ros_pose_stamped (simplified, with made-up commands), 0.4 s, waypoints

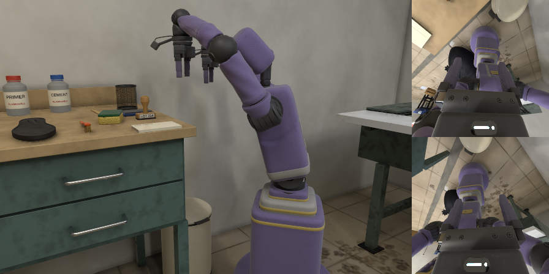R 358 -136 971, -1 0 -100, 0 -100 0, 68. L 379 115 1007, -1 0 -100, 0 -100 0, 68. Camera 7 1115 1044, 27 -93 -24, -96 -28 0
right_pose: {position: {x: 0.3578, y: -0.1363, z: 0.9714}, orientation: {x: 1.000, y: -0.001, z: -0.004, w: 0.002}}
right_gripper: {position: 0.0680}
left_pose: {position: {x: 0.3793, y: 0.1149, z: 1.0071}, orientation: {x: 1.000, y: 0.000, z: -0.005, w: 0.001}}
left_gripper: {position: 0.0680}

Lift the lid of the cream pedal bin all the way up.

right_pose: {position: {x: 0.3545, y: -0.1338, z: 0.8864}, orientation: {x: 1.000, y: -0.001, z: 0.001, w: 0.003}}
left_pose: {position: {x: 0.4024, y: 0.1152, z: 0.9073}, orientation: {x: 0.999, y: 0.001, z: -0.038, w: 0.002}}
